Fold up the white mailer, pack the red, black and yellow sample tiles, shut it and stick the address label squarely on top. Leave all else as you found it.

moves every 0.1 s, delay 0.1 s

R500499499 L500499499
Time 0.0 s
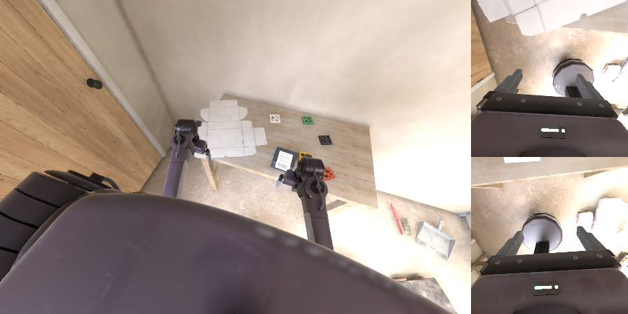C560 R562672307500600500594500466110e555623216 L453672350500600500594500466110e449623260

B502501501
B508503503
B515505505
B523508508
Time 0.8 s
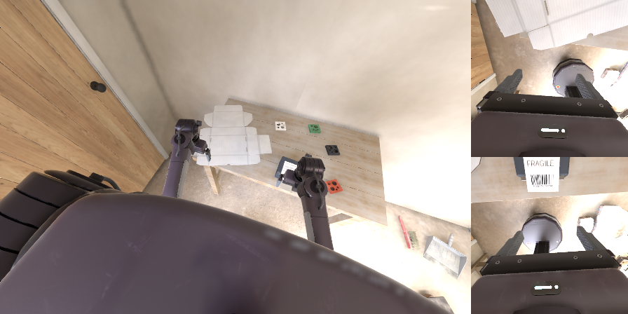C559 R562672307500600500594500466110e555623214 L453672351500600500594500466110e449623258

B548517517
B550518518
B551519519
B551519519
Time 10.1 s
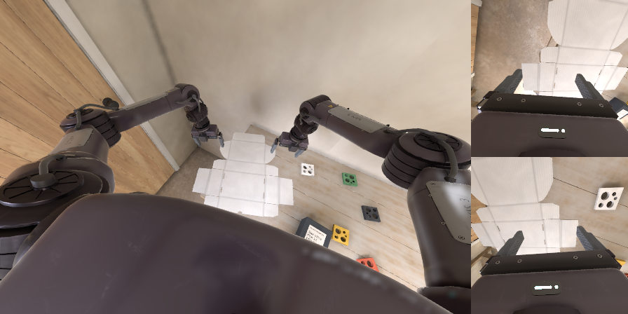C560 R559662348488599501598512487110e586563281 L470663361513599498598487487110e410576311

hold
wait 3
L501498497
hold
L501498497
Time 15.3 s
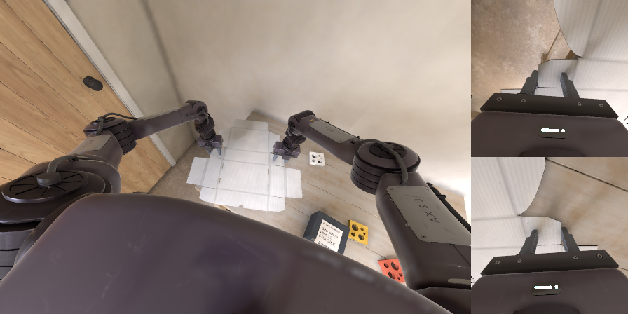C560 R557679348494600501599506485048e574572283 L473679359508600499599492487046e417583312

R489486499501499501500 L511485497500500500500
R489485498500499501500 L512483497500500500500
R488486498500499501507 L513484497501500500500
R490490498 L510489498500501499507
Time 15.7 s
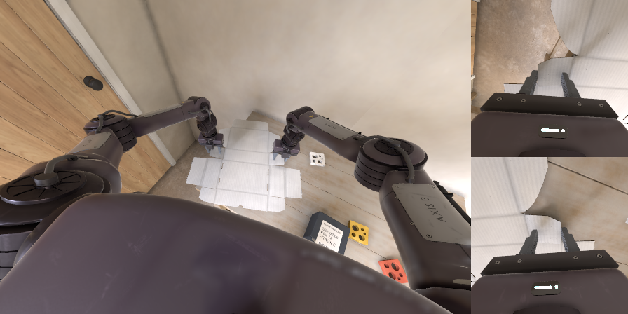C560 R556674348497600500599503486047e576570284 L473674359503600499599497487048e418582313

R501504497501500505500 L500504499499501496500
R511518496501500508500 L490518501499500492500
R508518496501500508500 L492518500499500492500
R501509498501500506500 L499509499500500493500
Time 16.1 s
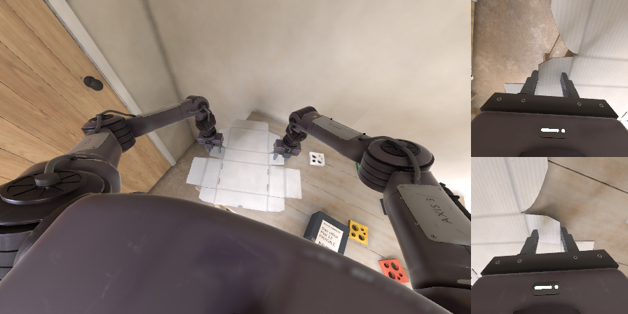C560 R557676347492600501599508486045e579571282 L472676359508600498599492486045e416582312

R494502499501500506500 L506501498500500494500
R493497498501500506500 L508497497500500494500
R494491498501500508500 L507490498499500492500
R492485499502500511500e514494497 L509483498498500490500
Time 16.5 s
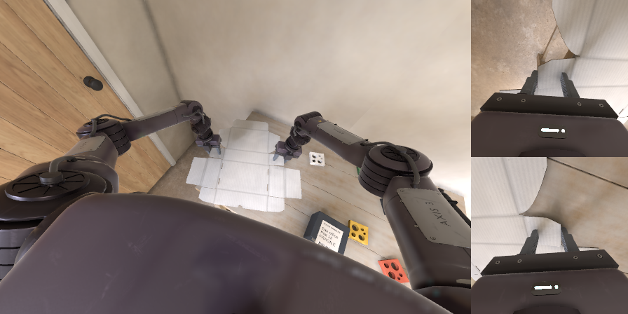C560 R557678347484599502598517486046e581573281 L473678359517599498598483486047e414583310

R487479500502499513500 L513478497498500487500e491493498
R482476500502499514500 L518476496499500486500
R473475501502499511500 L526477495499500489500
R471479501501500507500 L529479494499500493500
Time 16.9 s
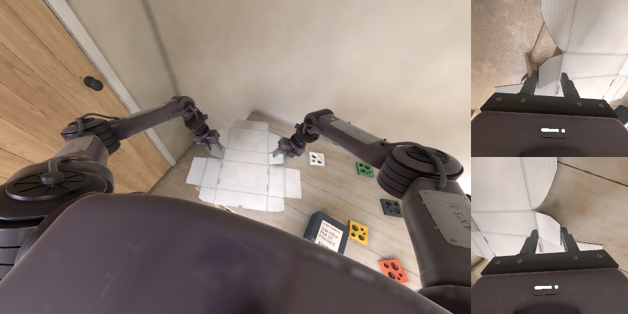C560 R553670348467594505593533487046e588570279 L476669359533594496593467487046e408580308

R471484502 L530483495
R472490502 L529490495
R472496502500500502500 L528497495500500499500
R474502502500500503500 L528502495500500498500
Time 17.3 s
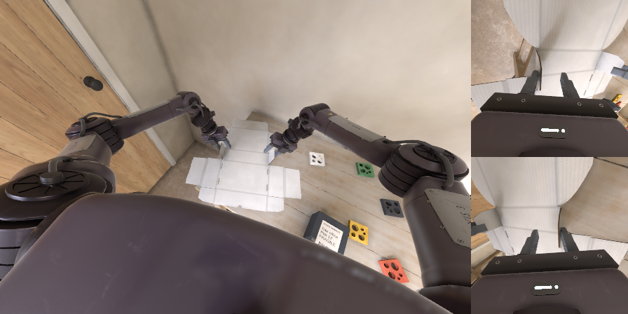C560 R540663349462592506591539487045e587569279 L489663357538592495591461487045e411581309

R476508501501500503500 L526508495499500496500
R478513501501500504500 L522513495499500496500
R483517501 L517517496
R487518500 L513518497
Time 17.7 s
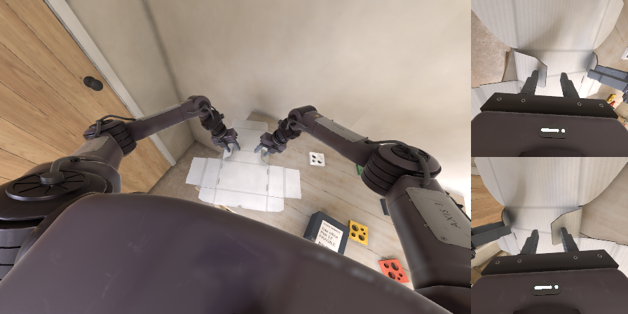C560 R529666351457590506589543487045e580572281 L500666355543590494589457488045e417585311

R492516499 L509516498
R496512498 L505512498
R499505498 L502506498
R501499498 L500500498
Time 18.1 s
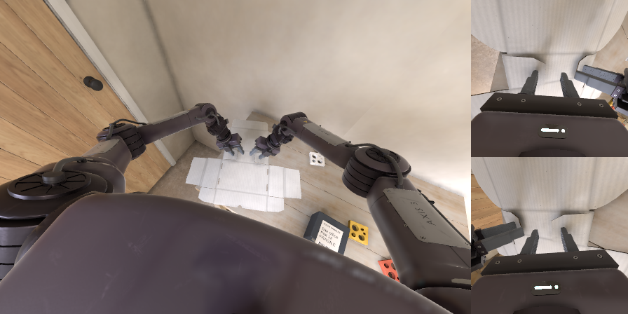C560 R525674352457590506589544487044e573576282 L504673355543590494589457488045e422588311

R506488497500500499500 L495488499
R514476496500500498500 L487476500500500502500
R523477495499500493500e517481502 L478477502502500507500e490484505
R530485491498500489500 L471485500502500511500
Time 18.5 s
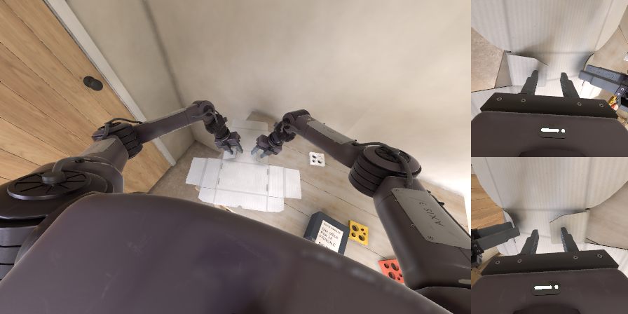C560 R528669351458591506590542488045e578574281 L501669355542591494590458488045e419586310

R534488483498500486500 L463489493502500514500
R536490472498500486535 L459490483502500515535
R531495460498500490500 L461495470501500511500
R527502452499500494500e537496478 L463502461500500506500
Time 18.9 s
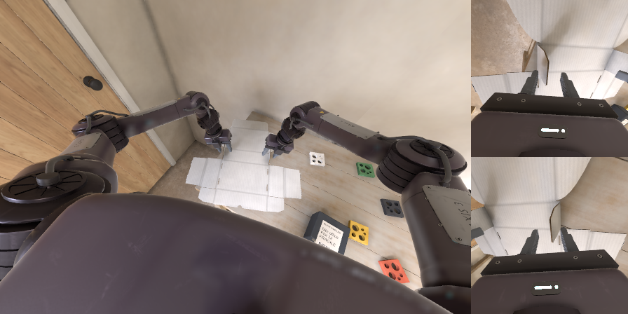C560 R542663344477597503596523486045e588566279 L486663352523597497596476487045e412580310

R534508454499500494500e534497476 L456508465501500506500
R543512461499499493500e528500477 L449512474501500507500
R546517466499499493500e523501479 L447517480500500507500
R543521471499500494500e517502483 L452520484500500507500
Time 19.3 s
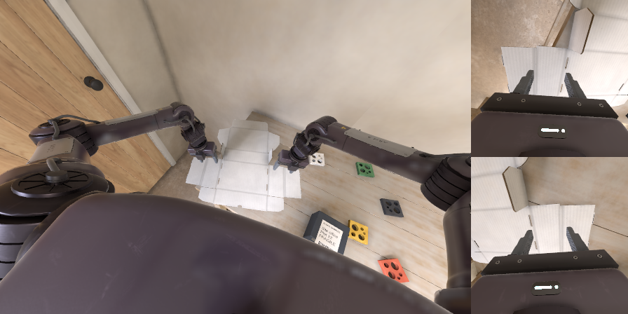C560 R557666326487599502598513486076e604565269 L466666339513599499598487486071e397575302

R529524481499500496500 L468523489
R515525489499500498500 L484525494501500502500
R505518495 L494518498
R501509499 L500509499
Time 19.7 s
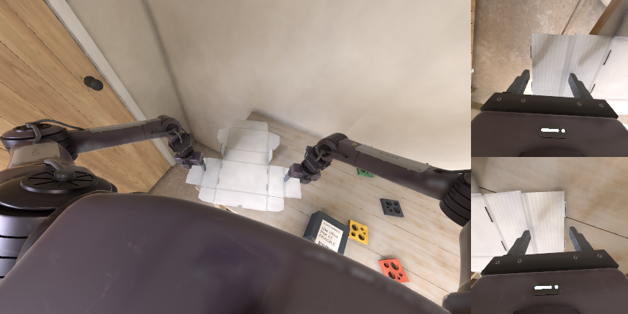C560 R571677317494600501599507486080e609568264 L451676334506600499599493487080e392573297

L501503499
R500502499
hold
hold
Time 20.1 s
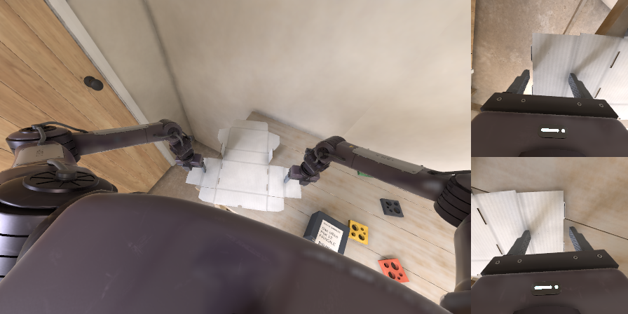C560 R571679317495600501599506486079e608569264 L451679334506600499599494487080e393574297

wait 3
L501500500
hold
hold
R492501500 L505499499
R485501500 L510498499500501500500
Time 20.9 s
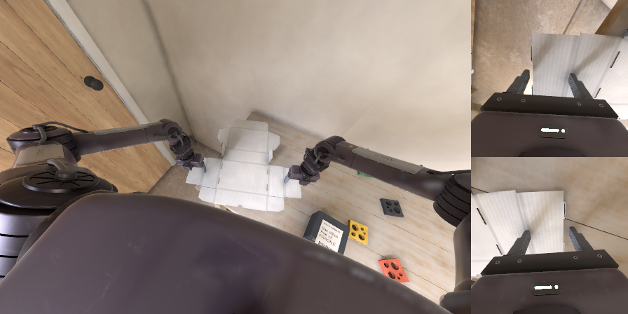C560 R571679317495600501599505486080e608569264 L451679334506600499599494486080e393574297

R483500500 L510499499
R487500500500500501500 L507499499500500501500
R488496500500500497500 L507495497501500505500
R488492500500499493500 L509492497501500508500
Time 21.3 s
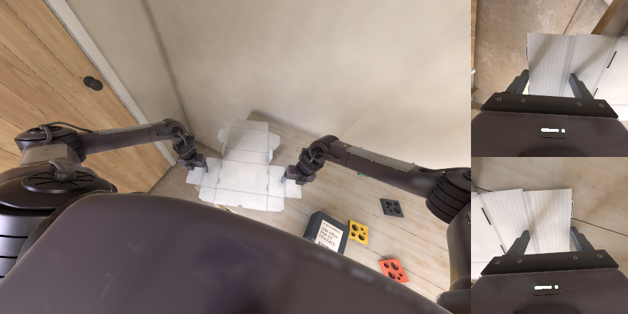C560 R568679317498600500599502485082e606569265 L453679334503600499599497486083e394576298

R489489501500499494507 L511489498501500507500
R488488502500500497500 L511488498501500504506
R487488501500500499500 L513487498501501502500
R486487501500499499500 L513487498501501501500
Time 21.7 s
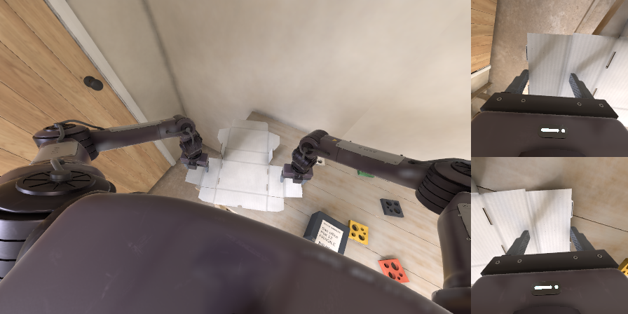C560 R567674317510599499598490485083e602568270 L453674334490600501599510486083e399578301

R486487501 L513488498e507497508
R489492501501500504500 L510492498500500497500e501493505
R503509499502500510500 L497508500499500491500
R515524497502499515500e522508477 L485524501498500485500
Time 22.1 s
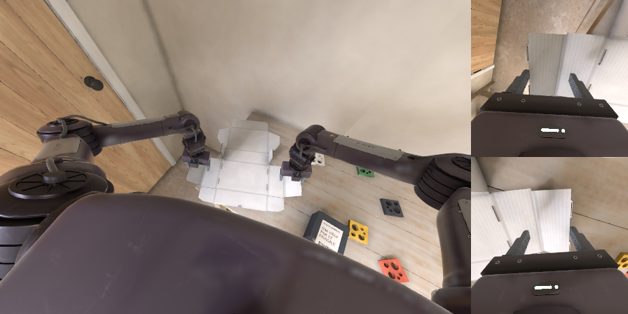C560 R565671318511599498598489485083e601566272 L455671334489599501598511486082e401577304

R511521497502500515500e517507481 L489521501498500485500
R501509499502500511500 L498509500499500489500
R494501500502500509500 L505501498500500492500
R493496500501500508500 L507496498500500492500
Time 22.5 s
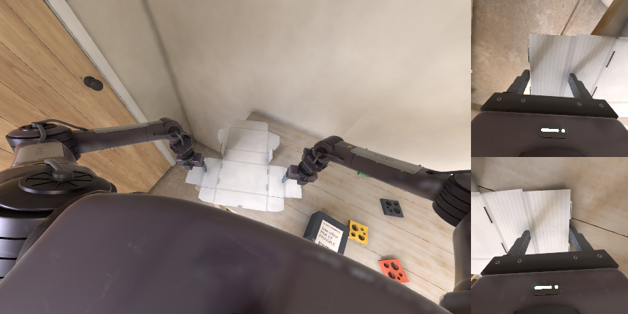C560 R568678317491600501599509486080e608569264 L452678334509600498599491486080e393573297

R493489500502500510500 L506488498499500490500
R492482500502500513500 L508481498498501487500
R488476501502500516500 L513476497498501485500
R482475502503500516500 L518476496498500484500
